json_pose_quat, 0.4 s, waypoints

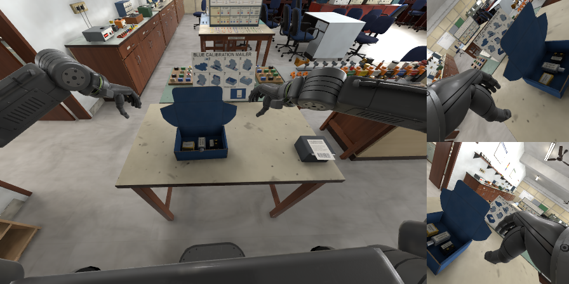R 520 -174 299, 26 23 -94, 93 22 31, 47, tips 13 9 105, 17 69 105, 4 70 105, -10 70 102, -23 72 92. L 562 255 275, -1 0 -100, -93 37 0, 48, tips 13 -9 104, 18 -69 105, 3 -70 105, -11 -70 102, -23 -72 92. Base. Head -4 50. Camera 131 -5 592, 64 -4 -77, -7 -100 0
{"right": {"position": [0.520, -0.174, 0.299], "rotation": [0.032, 0.600, 0.780, 0.174], "gripper": 0.047, "thumb": [0.013, 0.009, 0.105], "index": [0.017, 0.069, 0.105], "middle": [0.004, 0.070, 0.105], "ring": [-0.010, 0.070, 0.102], "little": [-0.023, 0.072, 0.092]}, "left": {"position": [0.562, 0.255, 0.275], "rotation": [0.003, 0.563, -0.827, 0.000], "gripper": 0.048, "thumb": [0.013, -0.009, 0.104], "index": [0.018, -0.069, 0.105], "middle": [0.003, -0.070, 0.105], "ring": [-0.011, -0.070, 0.102], "little": [-0.023, -0.072, 0.092]}, "base": [0.000, 0.000, 0.000], "head": [-0.069, 0.872]}

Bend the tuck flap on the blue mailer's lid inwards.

{"right": {"position": [0.642, -0.067, 0.330], "rotation": [0.048, 0.639, 0.720, 0.268], "gripper": 0.048, "thumb": [0.012, 0.009, 0.105], "index": [0.017, 0.070, 0.105], "middle": [0.004, 0.069, 0.105], "little": [-0.023, 0.072, 0.091]}, "left": {"position": [0.668, 0.172, 0.282], "rotation": [0.001, 0.587, -0.810, 0.000], "ring": [-0.010, -0.070, 0.102], "little": [-0.023, -0.071, 0.092]}}
